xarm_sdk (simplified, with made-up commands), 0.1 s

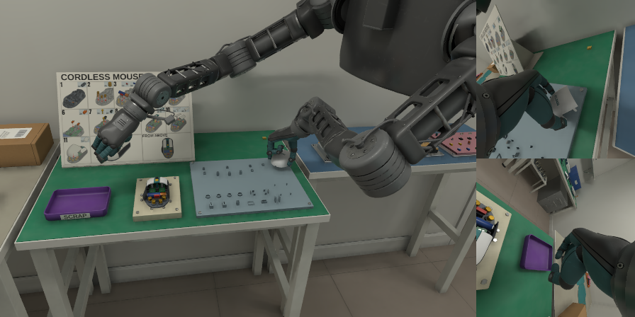R 713 -257 111, 41 -34 -84, 70 72 5, 4, tips 17 33 106, 18 61 108, 6 44 74, -10 40 66. L 195 -190 33, 0 0 -100, -51 86 0, 36, tips 15 -12 125, 15 -83 126, 7 -43 68, -10 -41 61. Base. Camera 768 603 587, -40 -77 -50, -90 44 5
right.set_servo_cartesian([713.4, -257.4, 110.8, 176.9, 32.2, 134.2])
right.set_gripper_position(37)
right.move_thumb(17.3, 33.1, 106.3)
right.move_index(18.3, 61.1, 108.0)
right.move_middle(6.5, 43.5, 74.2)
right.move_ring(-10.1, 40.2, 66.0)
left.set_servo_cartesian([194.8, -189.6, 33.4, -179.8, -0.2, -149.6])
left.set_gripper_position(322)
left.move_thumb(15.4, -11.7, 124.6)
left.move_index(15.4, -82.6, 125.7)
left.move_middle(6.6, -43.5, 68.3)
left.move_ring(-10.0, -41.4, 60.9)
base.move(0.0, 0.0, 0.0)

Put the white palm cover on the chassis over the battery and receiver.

right.set_servo_cartesian([713.6, -257.3, 110.9, 176.9, 32.2, 134.2])
right.set_gripper_position(36)
right.move_thumb(17.3, 32.6, 106.5)
right.move_index(18.3, 60.9, 108.0)
right.move_middle(6.5, 43.6, 74.3)
right.move_ring(-10.0, 40.5, 65.8)
left.set_servo_cartesian([243.5, -184.8, 62.1, -180.3, 0.0, -145.4])
left.set_gripper_position(190)
left.move_thumb(15.4, -14.5, 124.4)
left.move_index(15.2, -79.5, 125.7)
left.move_middle(6.6, -43.5, 68.7)
left.move_ring(-10.0, -41.0, 61.4)
base.move(0.1, 0.0, 0.0)
